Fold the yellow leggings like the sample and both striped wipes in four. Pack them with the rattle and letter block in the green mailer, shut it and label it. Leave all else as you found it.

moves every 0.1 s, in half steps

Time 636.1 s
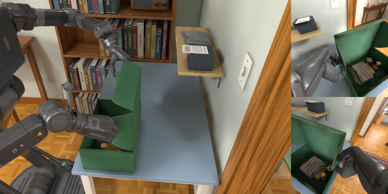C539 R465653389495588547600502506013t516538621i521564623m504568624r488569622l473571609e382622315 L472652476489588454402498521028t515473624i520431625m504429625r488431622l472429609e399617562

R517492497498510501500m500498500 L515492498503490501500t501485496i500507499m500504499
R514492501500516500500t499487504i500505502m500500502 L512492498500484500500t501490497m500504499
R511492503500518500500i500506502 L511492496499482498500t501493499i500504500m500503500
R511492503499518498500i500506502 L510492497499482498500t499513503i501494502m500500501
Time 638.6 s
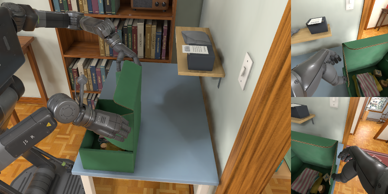C539 R476649389507587549599501483058t515508624i521580626m504581626r487581622l472584610e388624319 L482649475500587450400499498056t515490624i521420626m504420625r487419622l472416610e405619557

R507496500502502499500t501498500i500502500m500501500r500502500l501502500 L506494499500496500500t502503500i500499500m500498500r500498500
R508494502t501493500i500507500m500506500r500506500l500505499 L508496498t501508500i500494500m500494500r500494500l500495499
R510494501t502498500i500502500m500502500r500502500 L510494497497500499500t501504500i500498500m500498500r500498500l501499500
R510494501502500499500t502493499i500507499m500507499r500507500l500506499 L510494497496502498500t501508500i500493500m500494500r500494500l501498500
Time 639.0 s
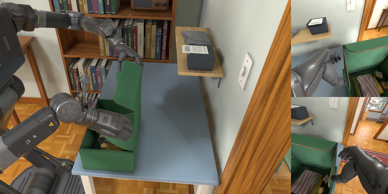C539 R478648389508587549599501483068t515502624i521586626m504586626r487586622l472590609e390625320 L484648474500586449400499498067t515497624i521415626m504415625r487414622l473411609e406620556

R510494501502500496500t502497500i500503500m500503500r500503500l501501500 L510492497t502504500i500498500m500498500r500498500l500499500
R510494501502500496500t501493500i500507500m500507500r500507500l500504498 L510494497498500497500t502507499i500493500m500493500r500493500l500494498
R510494501t501497500i500502500m500502500r500502500l500501500 L510492497t502504500i500497500m500497500r500497500l500497499
R510494501501498497500t501494500i500506500m500507500r500506500l499506497 L510494497498502497500t502507499i500493499m500492499r500492500l500493497
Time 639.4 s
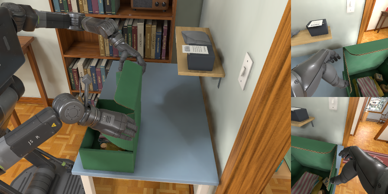C539 R480647389509586551599500483081t515496624i521592625m504592626r487592622l473592608e391625321 L486647474502586448400501498081t515504624i521409626m504409625r487408622l473407608e407620556

R511492503502498496500t501498500i500503500m500503500r500502500l500504498e507492500 L511494496t502504500i500497500m500497500r500497500l500498499
R513492502t502494500i500507500m500507500r500507500l500507497e508494502 L510494497496500498500t502506500i500493500m500493500r500493500l499494497
R512492500502500496500 L510494497496500498500
Rl500502499 L507494496
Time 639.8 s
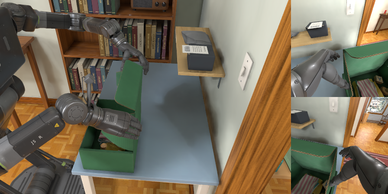C539 R483646390510585552599497485095t515489623i521599625m504599626r487599622l472600605e392624321 L489647473503585447400503499095t516511623i521401626m504401625r487401622l473404607e408620555

Rt502500500l500501500 Lt501500500
R498498501500500500500t502502500 Lt501498501
Rt502503501 L498498501500500500500t501497501
Lt501496501
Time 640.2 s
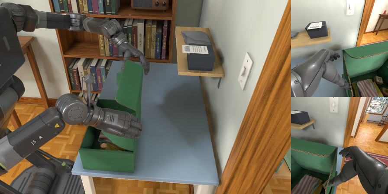C539 R483646390510585552599497485094t515491624i521600625m504599626r487600622l472599605e392624322 L489646473503584447400503499094t515510624i521401626m504401625r487401622l473404606e408620554

Rt501503501 Lt501496501
Rm500501500 Li500499500m500499500r500499500l500496498
R500498504500494500500t501503501 L497498495500506500500t501498500
R500496509501488502500t501502500i500501500r500501500 L499496489500512500500m500499500r500499500
